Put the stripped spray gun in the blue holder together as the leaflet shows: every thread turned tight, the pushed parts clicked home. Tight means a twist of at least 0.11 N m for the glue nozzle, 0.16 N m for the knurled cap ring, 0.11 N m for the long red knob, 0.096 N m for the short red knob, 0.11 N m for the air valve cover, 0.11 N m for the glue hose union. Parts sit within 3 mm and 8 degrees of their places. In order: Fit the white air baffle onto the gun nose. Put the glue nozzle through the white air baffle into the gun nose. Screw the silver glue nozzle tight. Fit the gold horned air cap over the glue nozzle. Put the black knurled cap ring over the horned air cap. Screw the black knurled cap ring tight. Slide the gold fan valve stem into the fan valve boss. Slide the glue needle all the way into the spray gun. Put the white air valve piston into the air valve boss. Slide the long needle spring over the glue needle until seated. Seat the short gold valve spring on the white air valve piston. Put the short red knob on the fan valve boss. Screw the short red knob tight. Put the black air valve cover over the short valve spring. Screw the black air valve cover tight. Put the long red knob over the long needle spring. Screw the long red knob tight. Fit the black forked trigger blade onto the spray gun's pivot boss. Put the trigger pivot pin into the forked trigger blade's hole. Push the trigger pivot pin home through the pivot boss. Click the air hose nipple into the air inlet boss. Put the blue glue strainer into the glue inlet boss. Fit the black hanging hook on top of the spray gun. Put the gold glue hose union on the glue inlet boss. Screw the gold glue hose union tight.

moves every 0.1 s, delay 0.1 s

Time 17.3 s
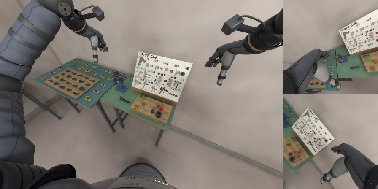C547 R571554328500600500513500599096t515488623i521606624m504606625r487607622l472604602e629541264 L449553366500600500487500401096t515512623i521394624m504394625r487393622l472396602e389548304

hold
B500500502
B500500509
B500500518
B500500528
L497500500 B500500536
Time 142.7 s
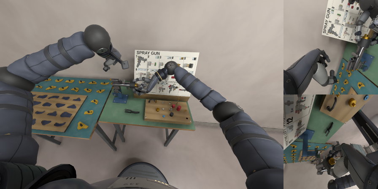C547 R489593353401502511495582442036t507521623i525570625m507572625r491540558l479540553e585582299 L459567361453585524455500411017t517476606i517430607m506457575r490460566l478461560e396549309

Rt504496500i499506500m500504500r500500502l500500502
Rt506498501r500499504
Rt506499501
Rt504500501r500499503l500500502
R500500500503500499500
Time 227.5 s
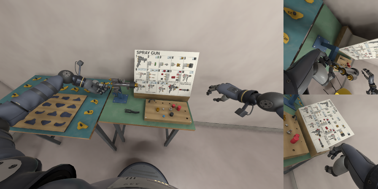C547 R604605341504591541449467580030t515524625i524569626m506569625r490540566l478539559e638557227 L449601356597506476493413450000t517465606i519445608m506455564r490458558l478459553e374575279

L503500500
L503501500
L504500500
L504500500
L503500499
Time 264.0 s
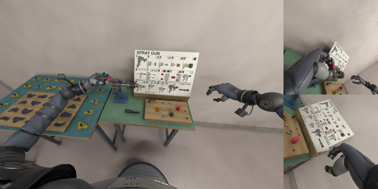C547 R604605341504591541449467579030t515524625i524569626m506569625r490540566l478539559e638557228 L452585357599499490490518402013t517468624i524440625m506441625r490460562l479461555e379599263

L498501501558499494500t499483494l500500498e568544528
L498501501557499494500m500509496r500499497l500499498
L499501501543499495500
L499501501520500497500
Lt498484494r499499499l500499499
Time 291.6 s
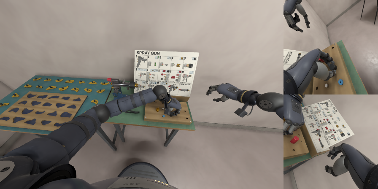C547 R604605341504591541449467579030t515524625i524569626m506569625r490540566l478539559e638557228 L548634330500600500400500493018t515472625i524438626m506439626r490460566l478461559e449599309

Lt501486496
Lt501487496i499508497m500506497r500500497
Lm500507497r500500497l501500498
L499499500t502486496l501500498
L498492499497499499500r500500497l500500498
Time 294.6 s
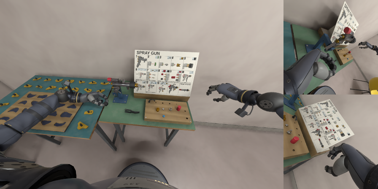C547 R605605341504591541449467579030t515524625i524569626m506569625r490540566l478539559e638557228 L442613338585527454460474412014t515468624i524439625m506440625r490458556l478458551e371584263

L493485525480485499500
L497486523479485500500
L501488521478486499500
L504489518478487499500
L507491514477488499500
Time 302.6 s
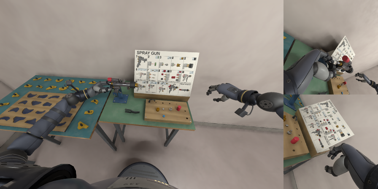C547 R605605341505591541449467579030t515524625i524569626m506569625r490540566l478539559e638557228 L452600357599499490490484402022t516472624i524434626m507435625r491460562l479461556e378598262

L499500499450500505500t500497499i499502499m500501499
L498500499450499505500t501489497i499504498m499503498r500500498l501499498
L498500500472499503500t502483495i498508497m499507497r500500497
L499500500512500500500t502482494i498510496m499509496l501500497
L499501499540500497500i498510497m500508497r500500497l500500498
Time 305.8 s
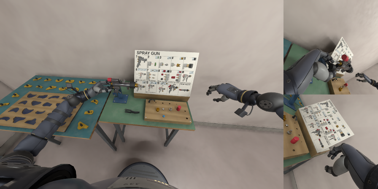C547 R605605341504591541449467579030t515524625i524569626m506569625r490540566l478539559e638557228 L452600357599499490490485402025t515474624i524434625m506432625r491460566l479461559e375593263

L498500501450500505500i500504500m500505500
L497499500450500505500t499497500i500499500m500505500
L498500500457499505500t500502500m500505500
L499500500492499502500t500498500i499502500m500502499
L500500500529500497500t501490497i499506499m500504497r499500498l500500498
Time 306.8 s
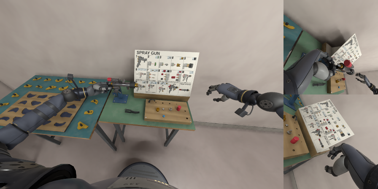C547 R605605341504591541449467579030t515524625i524569626m506569625r490540566l478539559e638557227 L452600357599500489490487401015t516468624i524438625m506439625r490460563l479461556e380601261

L499500500556499494500t500497500i500501500m500501500r500500501l500500501
L499500500544499496500t501501500i500498500m500499500r500500502e559542514
L500500500503500500500t501502500i500497500m500497500
L500500499465500503500t500503500i500496500m500496500
L499499498449500504500m500496500
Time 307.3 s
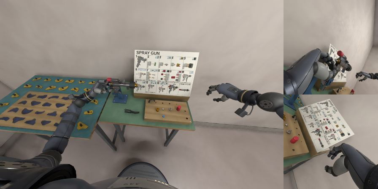C547 R604605341504591541449467580030t515524625i524569626m506569625r490540566l478539559e637557227 L451601357600500491492545411019t516471624i524436625m506438625r491460563l479461557e399618262

L500499499446500504500t499496500i500504500m500504500r499500503l500500503
L502500501446500505500t499495500m500505500
L501500501447500505500t499495500i500506500m500505500r500500502
L499500500447500505500t500498499i500501499m500501499
L498499500447499505500t502490497i499504498m500503498r500500498l500500499
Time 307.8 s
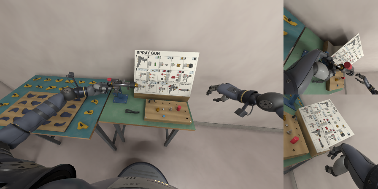C547 R605605341504591541449467580030t515524625i524569626m506569625r490540566l478539559e638557227 L452600357599499490491451414017t514470625i524438626m506438626r490460566l479461559e372586266

L498500500471499503500t504483494i498507497m500507496r500500497l500500497
L499500500513500499500t504480493i498510497m499510496r500500497
L499500500542500496500r500500497l501500497
L499500500551500495500r500500497
L499500501551499495500t501482494m500508497r500500497l501499498
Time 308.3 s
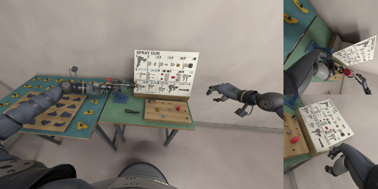C547 R604605341504591541449467579030t515524625i524569626m506569625r490540566l478539559e638557228 L452600357599499490492437422014t516467624i524437625m505439625r490460563l479461556e371581268

L499500501552499495500r500500497l500499498
L498500501554499495500t500486496i499508498m500506498e556573489
L498500501556499495500t500494498i500503499m500502499r500500501l500501500
L499500500552499495500t501500500i500499500m500499500l500501501
L499500500514500498500t501501500i500497500m500498500e517511505
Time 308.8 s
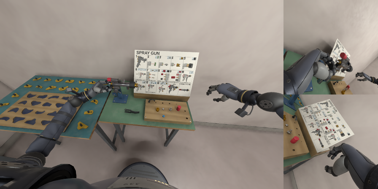C547 R604605341504591541449467579030t515524625i524569626m506569625r490540566l478539559e637557228 L452601357600501491491542409016t516469624i524437625m505439625r490460560l479460554e401619263

L499500500470501502500t500502500i500496500m500497500
L499499499449500504500t499502500i500496500m500496500e437450489
L501498499445500504500t498500500i500503500m501502500r500500505l500500505
L502500500446500505500i500505500m501505500
L501500501449500505500i500505500m501505500
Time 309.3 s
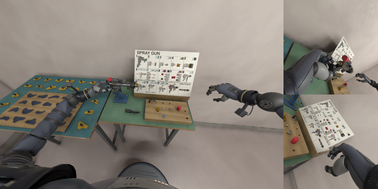C547 R605605341505591541449467579030t515524625i524569626m506569625r490540566l478539559e638557228 L452600357599499490490490401022t516471624i524434625m506435625r490460562l478461556e380601261

L499500500450500505500i500505500m500499500
L498499499450500505500t501494499i499502499m500502499
L498500500462499504500t502487497i499505498m500506497r500499498l501500498
L499500500500499501500t502481494i498508497m499511496r500500497
L499500499534500497500t502483494m499509496l501500497
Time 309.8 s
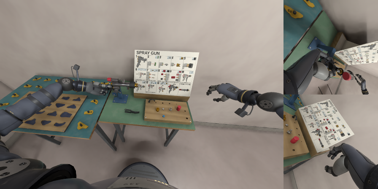C547 R604605341504591541449467580030t515524625i524569626m506569625r490540566l478539559e638557228 L452600357600499491494417445017t515470624i524438625m507438626r490460566l479461559e371577273

L499500499547501496500t501482494i499508497r500500497
L500500500549500496500i499510496m500508496r500500497l500500498
L499500500550499495500t498483494m500509496l500500498
L498500500553499495500r500500497l500500498
L498501500555499494500t499491497i499505498m500505498r500500499e562572495
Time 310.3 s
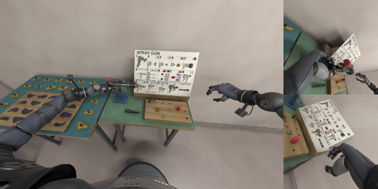C547 R605605341504591541449467579030t515524625i524569626m506569625r490540566l478539559e638557227 L452600357599500490490481402014t516468624i524439625m506439625r491460561l479460556e377596262

L498501501556499494500t501499500i499500500m500501500r500500501l500500501
L498501501536499496500t501501500i500498500m500499500
L499501500491500500500t501502500i500497500m500498500
L499499499456500504500t499503500i500497500m500496500e447461486
L499498498446500505500i500497500
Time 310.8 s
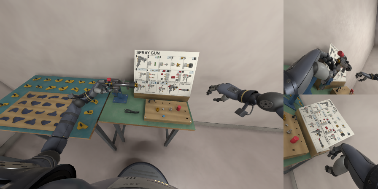C547 R604605341504591541449467580030t515524625i524569626m506569625r490540566l478539559e637557227 L451601357600500490491541409019t517471624i524436625m506438625r491460561l479460556e397617262

L501499499446500505500t498500500i500503500m501505500r499500505l500501504
L502500501447500505500m501505500
L500500501449500505500t499500500m500500499l500500503
L498500500450499505500t500497500i499500500m500502499
L497499500451499505500t501489497i499502499m499506497r500499498l501499498
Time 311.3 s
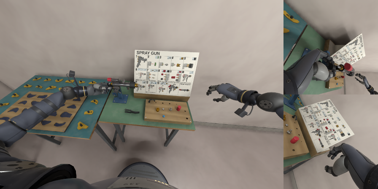C547 R604605341504591541449467580030t515524625i524569626m506569625r490540566l478539559e638557227 L452601357599499490492438422019t515472624i524438625m506437625r490460566l478461560e370579269

L498500500480499502500t501482495i498506498m499510497r500500497
L500500500520500498500t502482494i499509497m499510496l501500497
L500500500543500496500t502482494r500500497l501500497
L500500500549500496500r500500497
L500500500550500496500t500483495r500500497l500500498
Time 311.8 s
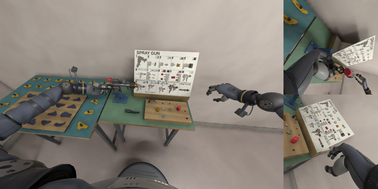C547 R604605341504591541449467579030t515524625i524569626m506569625r490540566l478539559e638557228 L452600357600499490492439421014t516468624i524438625m505440625r490460563l479461556e370580268

L500500500551499495500r500500497l500500498e537570481
L499500500553499494500
L499501500556499494500t500483494r500499497l500499498e565565502
L499501500554499495500t500488497i499505499m501507498l500499498
L500501500536499496500t500487496i498506498m501507497l500499498
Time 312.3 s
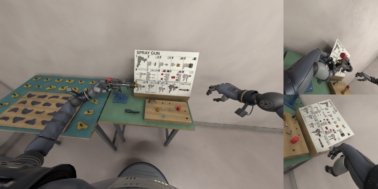C547 R604605341504591541449467579030t515524625i524569626m506569625r490540566l478539559e638557228 L452600357600500490491533406014t515468624i524438625m505439625r490460559l479460553e393614261

L500500500514500498500t500485495i498508498m500509496r500499499
Lt500486496i499507498m499508497l500499499
Lt500489496i499506498m499507497r500499499
Lt500491498i499504499m500506498
Lt500497499i499502499m500502499
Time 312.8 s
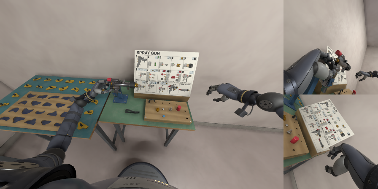C547 R604605341504591541449467580030t515524625i524569626m506569625r490540566l478539559e638557228 L452601357600500491493561421016t515469624i523438625m506439625r490458556l478458551e403620266

L499500500t500501500i500499500m500499500r500501501l500501500
Lt500502500i500498500m500498500
Lt500503500i500497500m500497500
Lt500503500i500496500m500496500
Li500498500
Lt500502500i500499500m500497500r500500502l501501503
L500500500497500500500r500499505
L500500500478500502500i500499500r500500505l501501506
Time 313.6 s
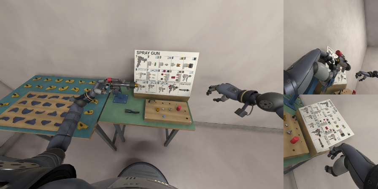C547 R604605341504591541449467579030t515524625i524569626m506569625r490540566l478539559e638557228 L452601357600500491493561421025t515473624i523433625m506433626r490460558l478460553e403620265

L500500500456500504500e450470481
L500499499446500505500r500500502l500500504
L501499499445500505500t500498500i500501500m501503499r500500504l500500503
L501499500447500505500t500496500i500504500m501505499e449422515
L500500501449500505500t500496500m500505500
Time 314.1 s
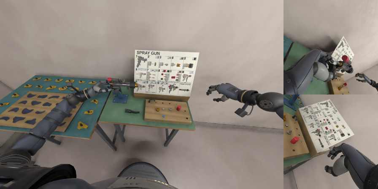C547 R605605341504591541449467579030t515524625i524569626m506569625r490540566l478539559e638557228 L452600357599500490490490401026t515474624i523432625m506433625r490459564l478461559e380600262

L498500501450499505500t500496500i500504500m500504500
L498499500450499505500t500501500i500504500m500504500
L498499500462499504500i500504500m500502500
L499500501500500501500t501498499i500500499m500502499
L500500500534501497500t501488497i499503498m499506497r500500498l500500498
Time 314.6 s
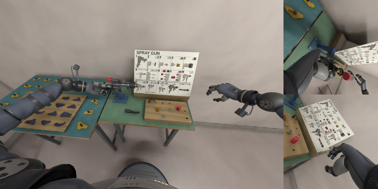C547 R604605341504591541449467580030t515524625i524569626m506569625r490540566l478539559e638557227 L452600357600500491495417445019t515472624i524438625m507437626r490459566l479461560e371575273

L500499498547500496500t502479494i499507498m499509496r500500497
L501500499549500496500t501476492i499510497m499511495l501500497
L500501500550500495500t500479493r500500497
L499501501552499494500i498511497m500512495r500500497l501499497
L499501501555499494500t499488496i499505498m500506497r500500499l500500499e561574494
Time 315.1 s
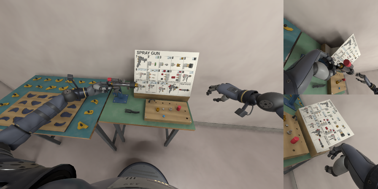C547 R605605341504591541449467579030t515524625i524569626m506569625r490540566l478539559e638557228 L452600357599500489490481402014t517468624i524439624m505439625r490459563l479461557e376594263

L499501501557499495500t500498499i500499500m501500500r500500502l500500501
L499501501537499496500t500501500i500498500m500498500r500500502e553537512
L499501500494499499500t500502500i500497500m500497500
L499500500461500503500t499502500i500496500m499496500l500500501
L500499499448500504500i500497500
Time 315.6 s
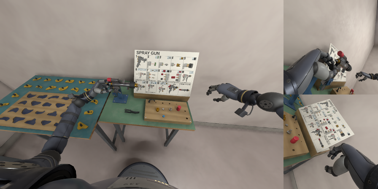C547 R604605341504591541449467580030t515524625i524569626m506569625r490540566l478539559e637557227 L451601357600500491492542410019t518471624i524437625m505437625r491460563l479460557e398618262

L501499500446500504500t498495500i500503501m501504500r499500503l500500502
L501500500447500504500t498495500i500503501m501504500e450423517
L500499501447500505500i500504500m501504500
L498499501447500505500t499501500i500506500m501500500
L498500501449499505500t502492498i499504499m500503499r500500499
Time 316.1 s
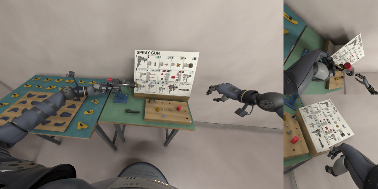C547 R604605341504591541449467579030t515524625i524569626m506569625r490540566l478539559e638557228 L452600357599499490491447416018t514470625i524437626m506437625r490460566l479460559e371583267

L498500501479499503500t503482494i498507497m499509496r500500497l500500498
L499500500521500499500t504474490i497510495m499513494
L500500499545501496500r500500497l501500497
L500501499551500495500t502476491r500500497
L499501500551499495500t501478492i498511496l501499498
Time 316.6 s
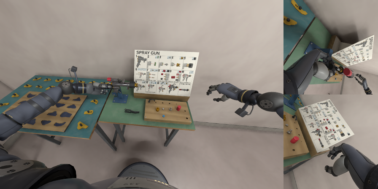C547 R604605341504591541449467579030t515524625i524569626m506569625r490540566l478539559e638557228 L452600357599500490492441420014t517467624i524439625m506438625r490460563l478460557e370581268

L499501501553499495500t500478492r500500497l500499498
L498501501555499495500t500484495i499508498m500508497r500500498l500500499
L498502501557499494500t500495499i500502500m500502500r500500501l500501501
L498502501547498494500t500501500i500499500m500499500
L499501501505499498500t500502500i500497500m500498500e507504500
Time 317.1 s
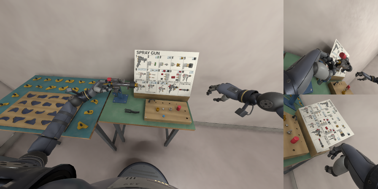C547 R604605341504591541449467579030t515524625i524569626m506569625r490540566l478539559e638557228 L452600357599501489490536407015t517469624i524439625m506438625r490460560l478460555e395616262

L499500500464500503500t499502500i500496500m500496500
L498500499448499504500t499502499i500496500m500495500
L500499499446499504500t498499500i500504500m501504500r500500504l500500504e438430503
L501499500447500504500t498499500i500505500m501505500
L500500501449500505500t498501500
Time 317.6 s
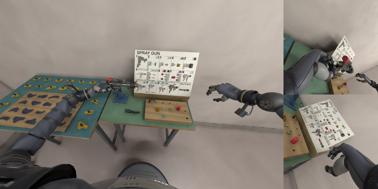C547 R605605341505591541449467579030t515524625i524569626m506569625r490540566l478539559e638557228 L452600357599500490490487401022t517472624i524435625m506435625r490460563l478461557e379599262

L499500500450500505500t499497499i499500499m500501499
L498500500450499505500t501488497i499503499m499504498r500500499l501500498
L498500500468499503500t502479494i498508497m499509496r500500497
L499500500508500500500t503477492i498511496m499510495l501500497
L499500500538500497500m500510495r500500497l501500497
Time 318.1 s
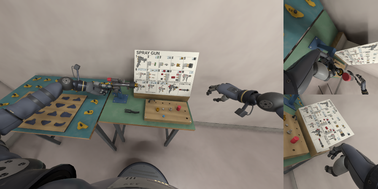C547 R604605341504591541449467580030t515524625i524569626m506569625r490540566l478539559e638557228 L452600357600499491495417445015t514469624i523439625m506438625r490460564l479461558e371576273

L499500500548500495500t502478492i499511496m500510495r500500497
L499500500549500495500m500510496l500500498
L499500501550499495500i498512496r500500497l500500498
L499500501553499495500t501480493
L498501501555499495500t501490497i499505498m500505498r500500499
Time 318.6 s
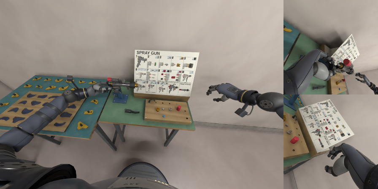C547 R604605341504591541449467579030t515524625i524569626m506569625r490540566l478539559e638557228 L452600357599500490490485402014t515468624i524439625m506439625r490460560l479460555e378597262

L498501501556499494500t501500500i501500500m500499500r500500502l500500501e567552514
L499501501527499497500t500501500i501498500m500498500r500500502
L499500500481500501500t499502500i500497500m500497500
L499499499453501504500t499502499i500496500m500496500e444458487
L500499499446500504500
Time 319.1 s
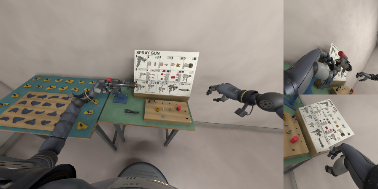C547 R604605341504591541449467580030t515524625i524569626m506569625r490540566l478539559e637557227 L451601357600500491491537407019t516472624i524437625m506437625r490460561l478460555e395616261

L501499500446500504500t499500500i499503500m500504500r500500505l500501505
L502500500448500505500t499502501m500504501
L500500500449500505500m500504501
L498500500450500505500i500504501m500499500
L497500500455499504500t500494499i500501500m500503499l501499500
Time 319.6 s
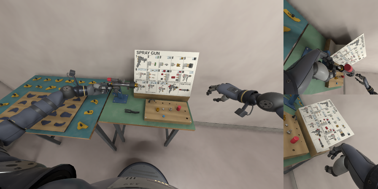C547 R604605341504591541449467580030t515524625i524569626m506569625r490540566l478539559e638557227 L452600357600499490491442419021t515474624i523438625m506438626r490460566l478461560e371581267

L498500500488499502500t501485496i499505498m500508496r500499498l501499498
L500499500526500498500t502477493i498509496m499512495r500500497l501500497
L501499499545501496500t502478492i498509496m499511495l501500497
L501500499548500496500t501478493i499510497m499512495r500500497l501500497
L500500500549500495500t501480493i499511496r500500497
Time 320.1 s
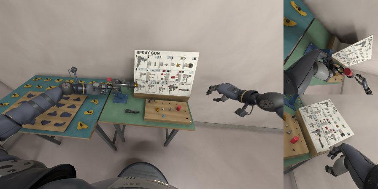C547 R604605341504591541449467579030t515524625i524569626m506569625r490540566l478539559e638557228 L452600357599500490492442419014t516469623i523439625m506439625r490460563l479461557e371581268

L500501500552499495500t500480493r500500497l500500498e541572482
L499501500555499495500r500500497l500500498
L499501500556499494500
L499502500552499494500r500499497l500499498e561543518
L500502500532499496500
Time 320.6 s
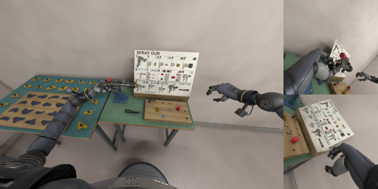C547 R604605341504591541449467579030t515524625i524569626m506569625r490540566l478539559e638557228 L452600357600500491491545411014t517469624i524440625m505440625r491460559l479461554e400619264

hold
Lt498480493r499499499l500499499
L499501501
Lt498486496i498507498m500508497
Lt500496499i499502499m500502499r501500500
